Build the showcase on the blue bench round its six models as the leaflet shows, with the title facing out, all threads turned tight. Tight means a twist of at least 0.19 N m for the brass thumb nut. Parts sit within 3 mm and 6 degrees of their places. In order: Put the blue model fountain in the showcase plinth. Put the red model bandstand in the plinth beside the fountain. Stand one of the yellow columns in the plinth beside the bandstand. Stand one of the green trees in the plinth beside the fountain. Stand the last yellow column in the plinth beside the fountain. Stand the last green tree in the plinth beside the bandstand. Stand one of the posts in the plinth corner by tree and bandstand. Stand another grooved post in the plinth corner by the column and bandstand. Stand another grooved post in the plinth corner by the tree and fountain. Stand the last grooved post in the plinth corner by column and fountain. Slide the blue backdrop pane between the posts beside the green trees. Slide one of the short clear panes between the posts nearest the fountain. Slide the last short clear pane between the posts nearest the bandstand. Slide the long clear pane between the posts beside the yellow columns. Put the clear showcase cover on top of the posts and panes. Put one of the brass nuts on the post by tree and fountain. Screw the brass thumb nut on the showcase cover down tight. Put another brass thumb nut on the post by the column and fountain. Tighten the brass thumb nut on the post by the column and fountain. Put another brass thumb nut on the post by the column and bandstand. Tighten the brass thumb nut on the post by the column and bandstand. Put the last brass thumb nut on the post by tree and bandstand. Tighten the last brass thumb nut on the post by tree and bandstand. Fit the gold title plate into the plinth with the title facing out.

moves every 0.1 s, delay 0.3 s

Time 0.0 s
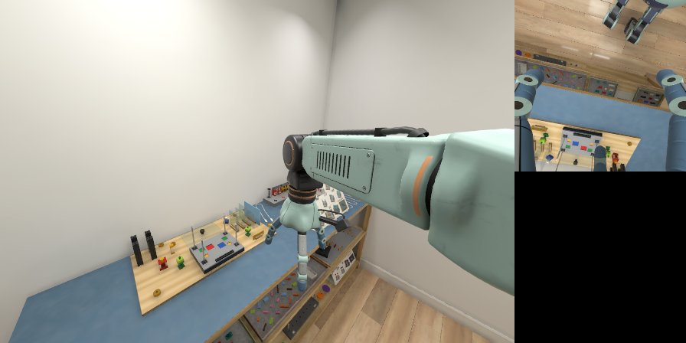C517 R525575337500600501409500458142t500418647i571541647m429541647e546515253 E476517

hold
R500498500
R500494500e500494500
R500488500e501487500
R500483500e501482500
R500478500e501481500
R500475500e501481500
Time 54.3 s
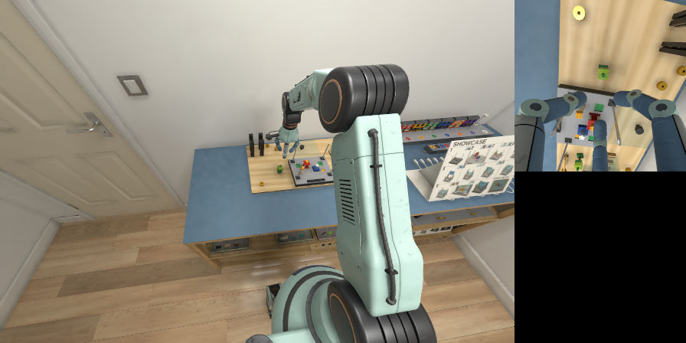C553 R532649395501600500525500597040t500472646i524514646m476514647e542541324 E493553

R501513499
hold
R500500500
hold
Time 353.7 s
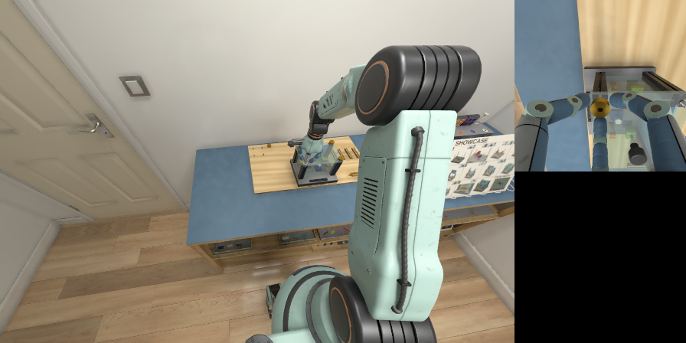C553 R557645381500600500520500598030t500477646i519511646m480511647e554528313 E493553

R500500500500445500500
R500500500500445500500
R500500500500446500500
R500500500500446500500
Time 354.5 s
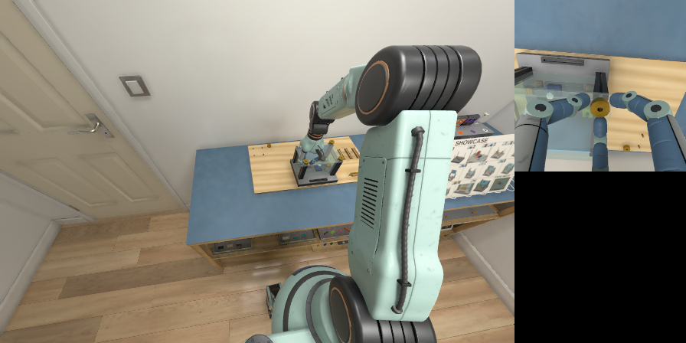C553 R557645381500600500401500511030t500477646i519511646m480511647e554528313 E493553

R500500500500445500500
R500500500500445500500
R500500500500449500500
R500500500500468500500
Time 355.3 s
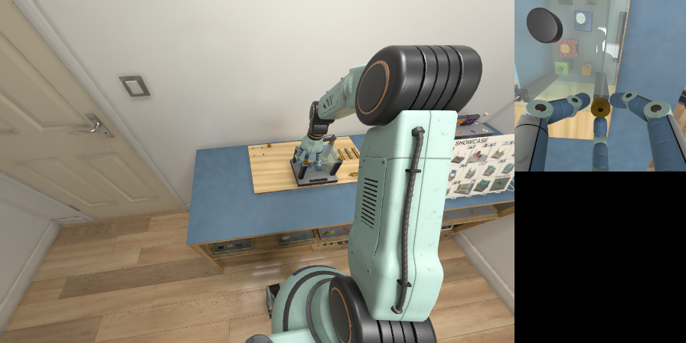C553 R557645381500600501475501403030t500477646i519511646m480511647e554528313 E493553

R500500500500502500500i496498501
R500500500500504500500t500504500i496498500
R500500500500507500500t500506500i494497500m501499500
R500500500500513500500i498499499
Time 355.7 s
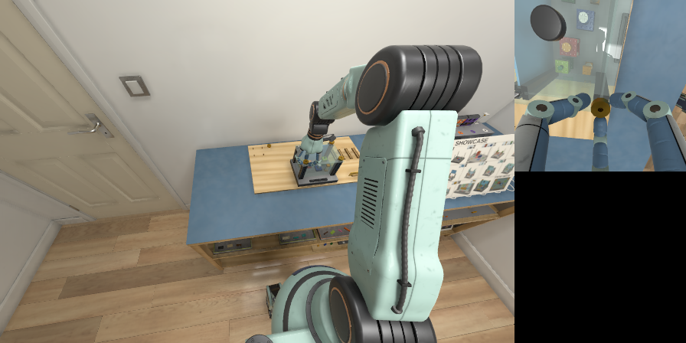C553 R557645381500600501473501404024t500480647i517510647m483510647e554528313 E493553

R500500500500521500500t500502499i495498498m505497498
R500500500500536500500t500507496i489494494m512493494
R500500499500549500500t500509495i485492492m515491492
R500500500500556500500t500510494i484492491
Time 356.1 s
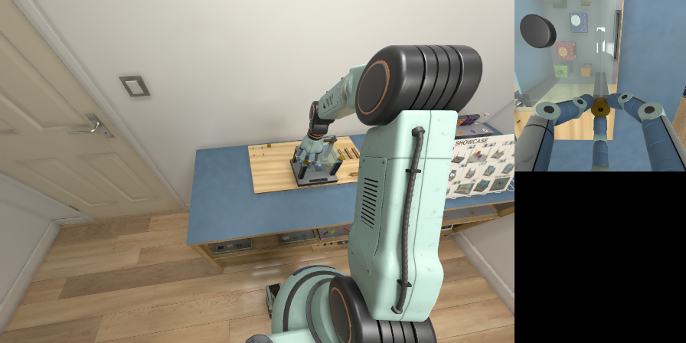C553 R557645381500600501455501411021t500482648i516509648m483510647e554528313 E493553

R500500500500557500500t500511494i483492490m515492491
R500499500500558500500t500513494i481491490m517491491
R500499500500557500500t500513494i481491489m518491490
R500499500500557500500
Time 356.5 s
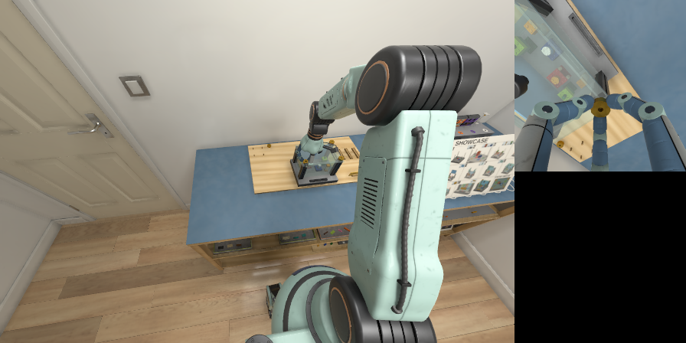C553 R557645381500600500404500471019t500483646i515508647m485508646e554528313 E493553

R500499499500557500500
R500499499500557500500
R500499500499558500500
R499499500499558500500
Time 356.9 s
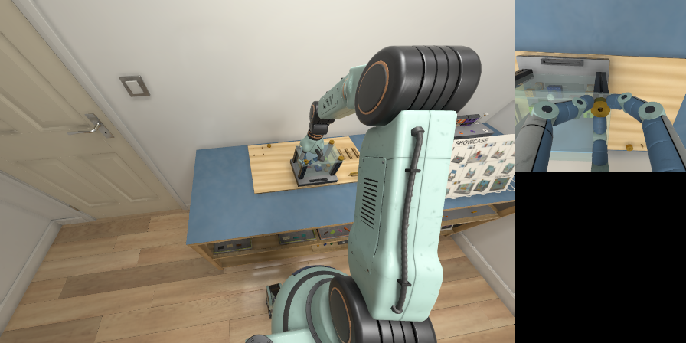C553 R557645381500600500415500553018t500483646i515508647m485508646e554528313 E493553

R499499500500557499500
R499499500500557499500
R499499500501557500500
R500499500501557500500
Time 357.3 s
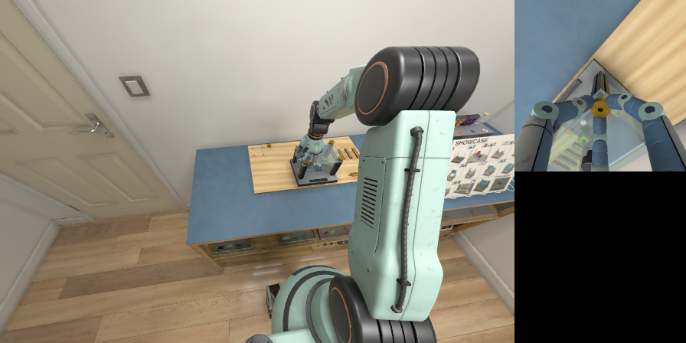C553 R557645381500600499486501599018t500483646i515508647m485508646e554529314 E493553

R500499500500557500500
R499499500500557500500
R499499500500558499500
R500499500500557499500
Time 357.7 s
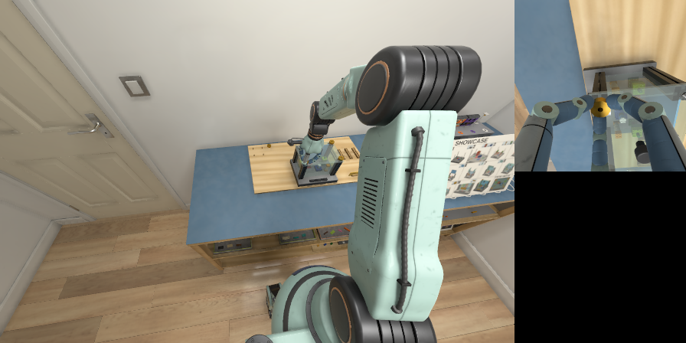C553 R557645381499600500566500575018t500483646i515508647m485508646e554528314 E493553

R500499501500557500500
R500499501500557500500
R500499500500558500500
R500499500501557499500
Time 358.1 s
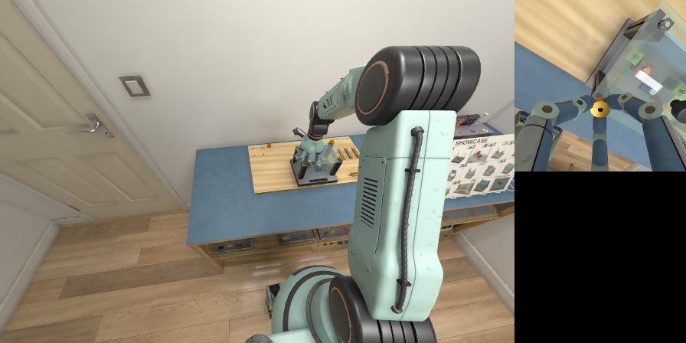C553 R557645381500600500600500499018t500483646i515508647m485508646e554528314 E493553

R500499500500557499500m518492490
R500499500500556500500
R500499500500554500500
R500499500500534499500
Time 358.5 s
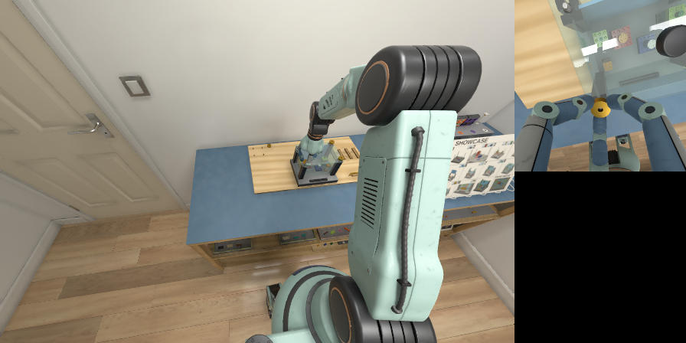C553 R557645381500600500564500423018t500483646i515508647m485508646e554528313 E493553

hold
hold
hold
hold
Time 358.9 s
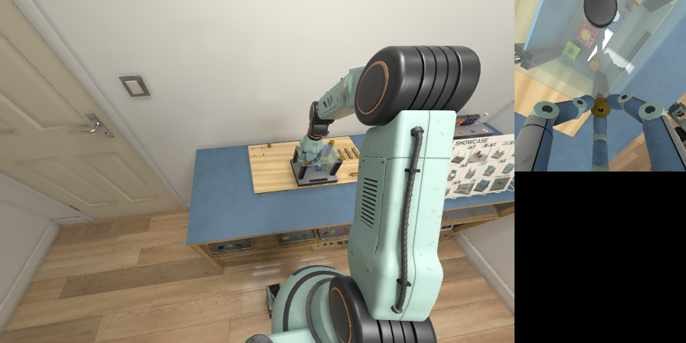C553 R557645381500600500517500402018t500483646i515508647m485508646e554528313 E493553

hold
R501498500
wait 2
R500498500500499500500t500510495i485493492m514494493
R500498500500494500500t500503499i495497498m505498498
R501498500500475500500t500499500i501500500m499501500
R501499500500455501500t500497500i503501500m498502500
R500499499500446501500t500496500i504502500m497502500
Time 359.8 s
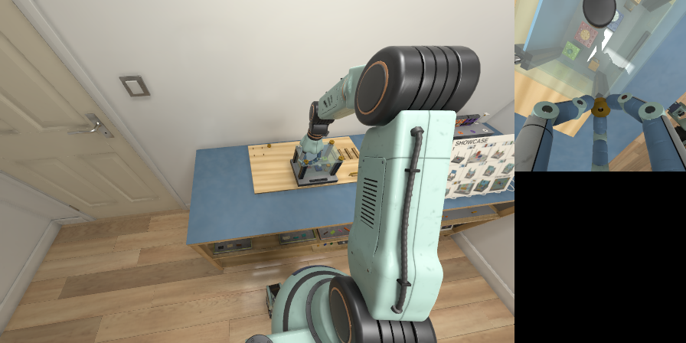C553 R557645381500600500520500402019t500483646i515509647m485508646e554528313 E493553

R500500499500445500500
R500500500500445500500m498501500
R500500500500445501500t500499500
R500500500500445501500t500499500
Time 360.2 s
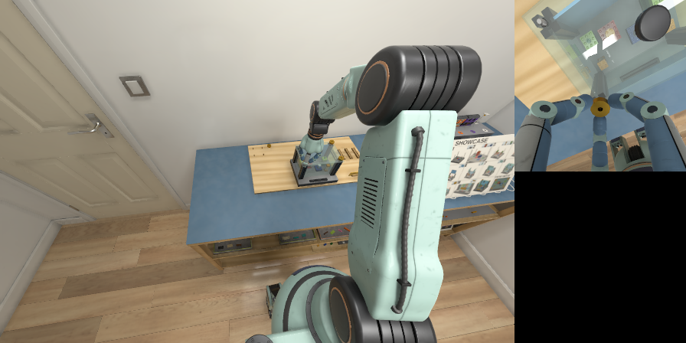C553 R557645381500600500575500434026t500479646i518510647m482510647e554528313 E493553

R500500500500446500500
R500500500500445500500
R500500500500444500500
R500500500499445500500
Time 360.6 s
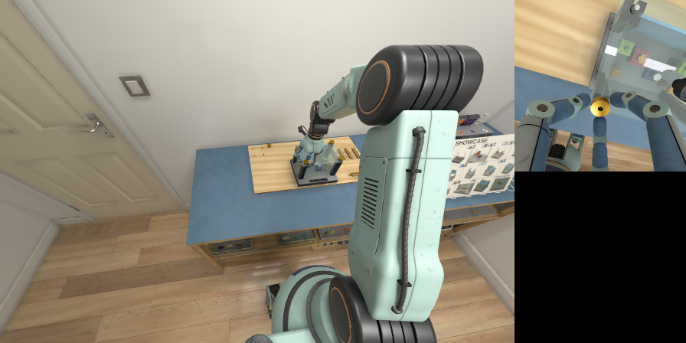C553 R557645381500600500599500511029t500478646i520511647m481511647e554528313 E493553

R500500500499445500500
R500500500500446501500
R500500500500446501500
R500500500500446500500
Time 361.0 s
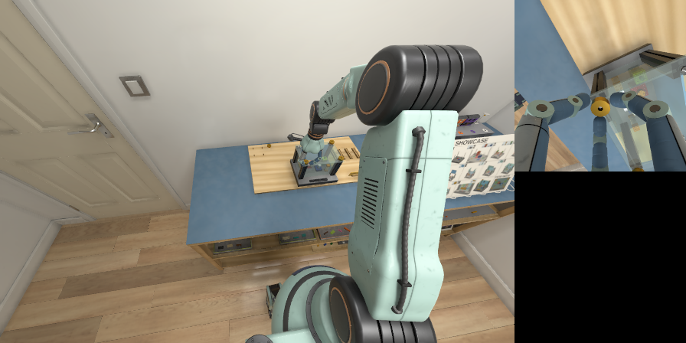C553 R557645381500600500558500582029t500477646i520511647m480511647e554528313 E493553

R500500500500445500500
R500500500500445500500
R500500500500445500500
R500500500500444500500
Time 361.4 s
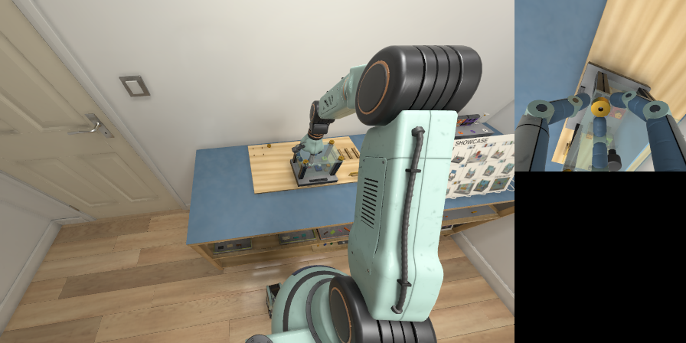C553 R557645381500600500480500598029t500477646i520511647m480511647e554528313 E493553

R500500500499444500500
R500500500499445500500
R500500501500446501500
R500500500500446501500
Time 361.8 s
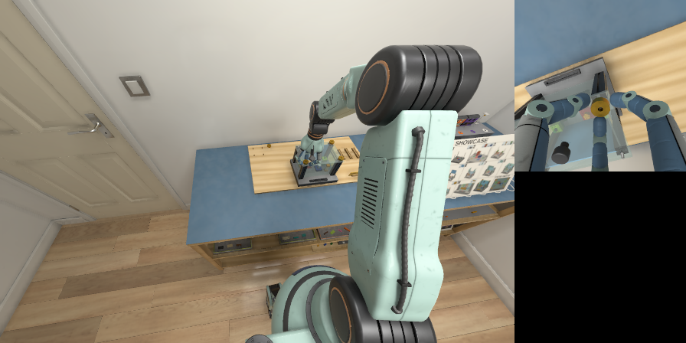C553 R557645381500600500414500551029t500477646i520511647m480511647e554528313 E493553

R500500500500445500500
R500500500500445500500
R500500500500445500500
R500500500500446500500
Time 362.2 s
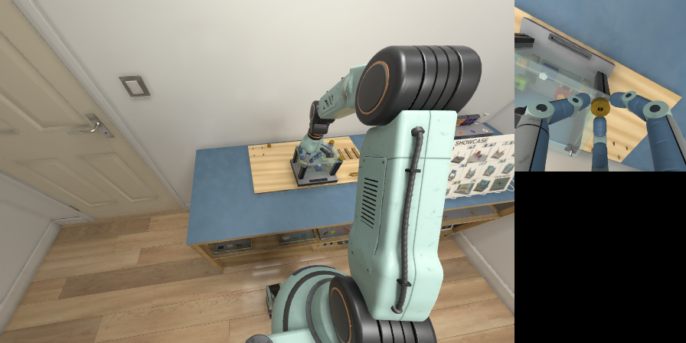C553 R557645381500600500404500471029t500477646i520511647m480511647e554528313 E493553

R500500500500449500500
R500500500500468500500
R500500500500489500500
hold
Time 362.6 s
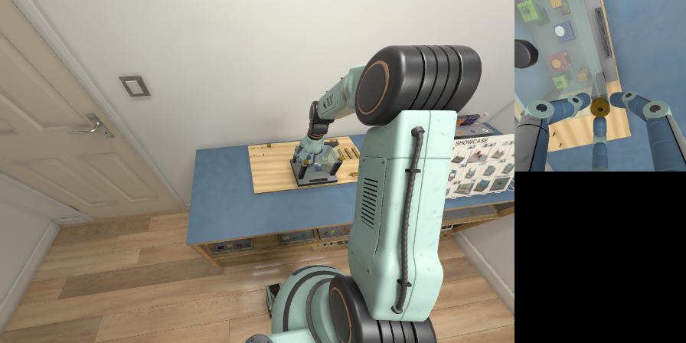C553 R557645381501600500456500410029t500477646i520511647m480511647e554528313 E493553

hold
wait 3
R499501500
hold
hold
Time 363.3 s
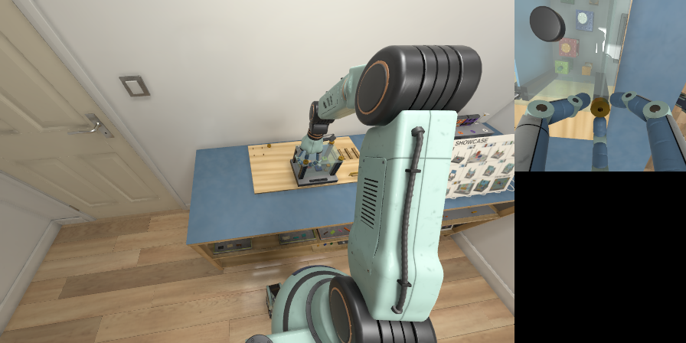C553 R557645381501600500474500404029t500477646i520511647m480511647e554528313 E493553

hold
R501500500500501501500t500505500i494497499m505498499
R501500500500502500500
R500500500500504500500t500505500m505498500
R500500500500507500500t500505500i499500500m500501500
